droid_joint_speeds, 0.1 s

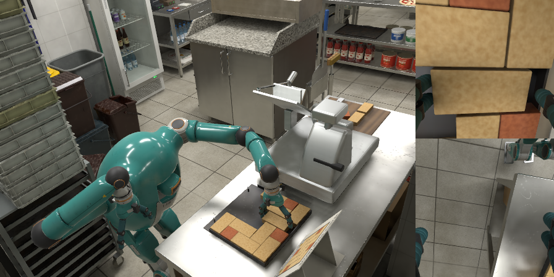R joints 134 118 -66 128 131 -115 -40, 271 -358 262, 0 0 -100, 0 100 0, 126, tips 0 -75 146, 12 74 147, -12 74 147. L joints 108 39 -70 70 -96 87 40, 627 65 39, 12 -3 -99, 96 -24 13, 115, tips 0 67 145, 12 -65 147, -12 -65 147. Torso joints 404. Base. Camera 1003 -938 1190, -46 69 -56, 87 48 -12

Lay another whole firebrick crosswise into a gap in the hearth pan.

[0.01, -0.01, 0.01, 0.01, 0.01, 0.00, 0.02, 0.00, 0.000, 0.000, 0.000, 0.000, 0.000, 0.000, 0.000, 0.000, 0.000, 0.05, -0.17, -0.01, -0.41, 0.00, -0.03, -0.23, 0.09, 0.000, 0.000, 0.000, 0.000, 0.000, 0.000, 0.000, 0.000, 0.000, 0.000, 0.000, 0.000, 0.00]
